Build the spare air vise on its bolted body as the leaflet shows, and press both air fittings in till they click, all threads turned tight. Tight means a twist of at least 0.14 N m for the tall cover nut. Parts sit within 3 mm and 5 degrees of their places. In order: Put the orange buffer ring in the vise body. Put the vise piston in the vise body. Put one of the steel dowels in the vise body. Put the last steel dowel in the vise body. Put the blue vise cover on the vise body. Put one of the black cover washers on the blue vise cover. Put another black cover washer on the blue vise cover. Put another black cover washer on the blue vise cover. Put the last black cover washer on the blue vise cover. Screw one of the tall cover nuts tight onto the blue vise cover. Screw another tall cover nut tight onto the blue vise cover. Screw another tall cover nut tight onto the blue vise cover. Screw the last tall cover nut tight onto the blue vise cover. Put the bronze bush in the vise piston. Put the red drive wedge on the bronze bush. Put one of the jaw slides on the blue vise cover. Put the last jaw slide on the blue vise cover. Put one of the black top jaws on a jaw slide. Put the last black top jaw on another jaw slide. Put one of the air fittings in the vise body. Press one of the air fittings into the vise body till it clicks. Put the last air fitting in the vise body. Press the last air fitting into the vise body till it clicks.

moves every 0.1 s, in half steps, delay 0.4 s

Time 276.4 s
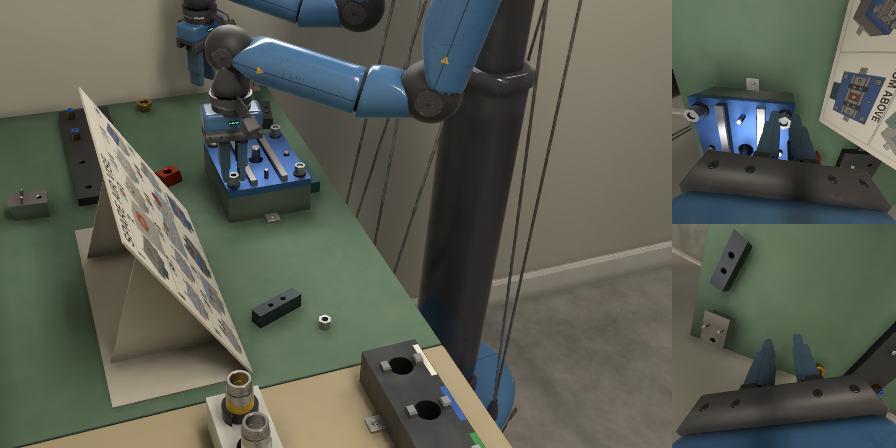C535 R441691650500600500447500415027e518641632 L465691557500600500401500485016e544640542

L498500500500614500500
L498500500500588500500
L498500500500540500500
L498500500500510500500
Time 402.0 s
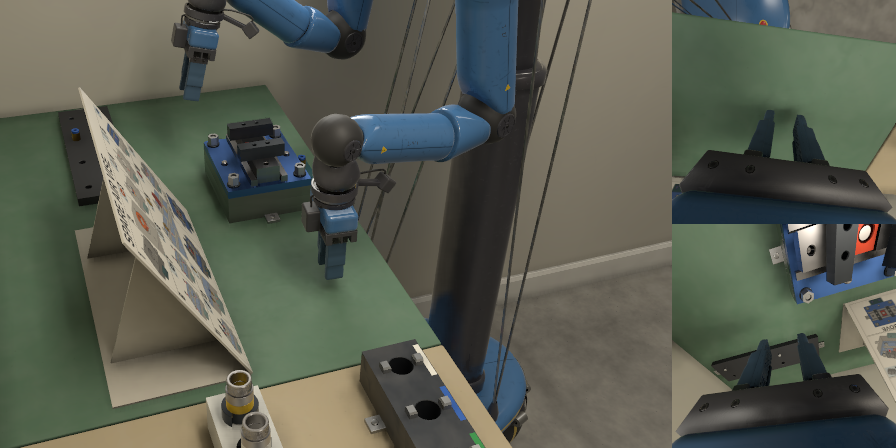C535 R438675602480597487528493404038e509660644 L507705513499600500529500404029e570659562

R404532521508500485500
R402532519
R404530519
R407530516
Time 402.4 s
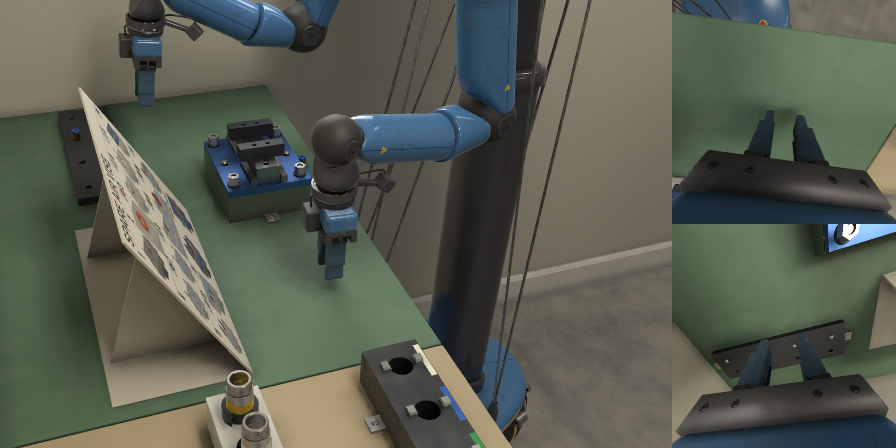C535 R417682606493600496528498404038e489654637 L507705513499600500529500404029e570659562

R423530514
R443530512
R469528506
R488524502
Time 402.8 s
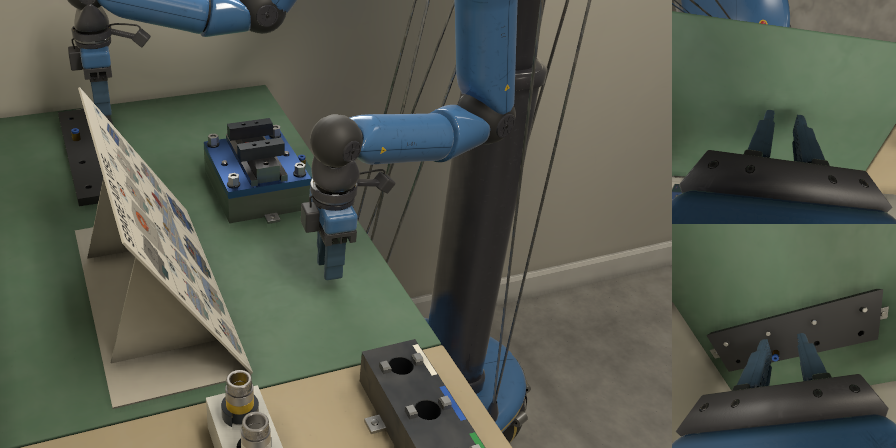C535 R395689611501600500528499404038e470643635 L507705513499600500529500404029e570659562

R498514500
hold
hold
hold
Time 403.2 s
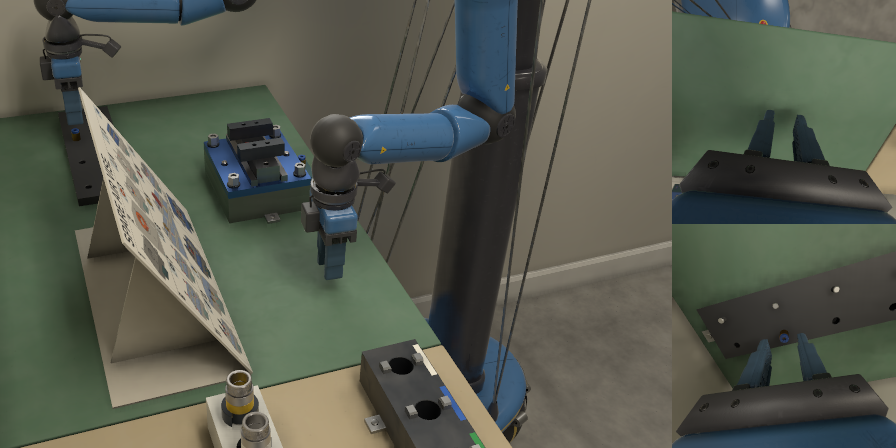C535 R383696613501600500528500404038e460634634 L507705513500600500529500404029e570659562

hold
R500510500
R500522500
R500528498500502500500
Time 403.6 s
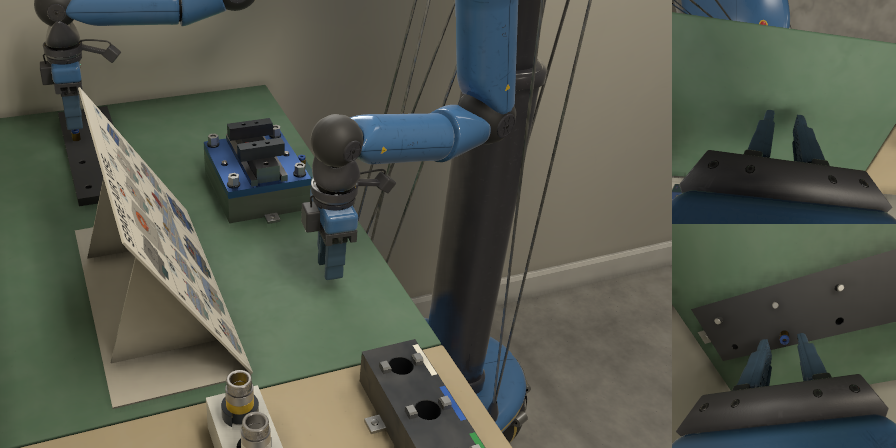C535 R383698613500600500528500404038e459633634 L507705513499600500529500404029e570659562

R500528498
R500522500
R500514500
R500508500
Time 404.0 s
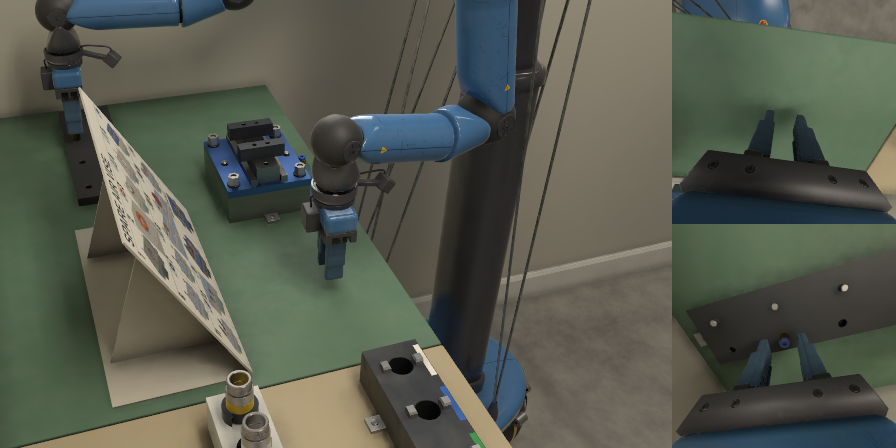C535 R382701613500600500528500404038e459633634 L507705513499600500529500404029e570659562

hold
hold
R500498500500500500469
hold
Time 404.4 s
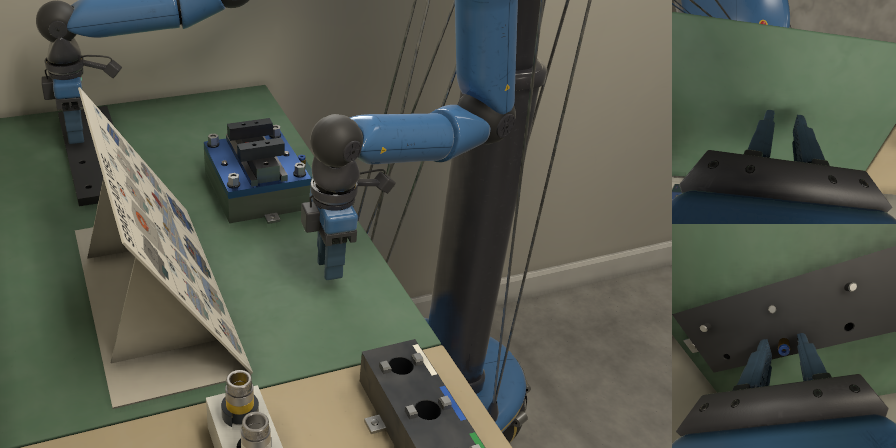C535 R382706613500600500528500404038e458632634 L507705513499600500529500404029e570659562

hold
hold
hold
hold
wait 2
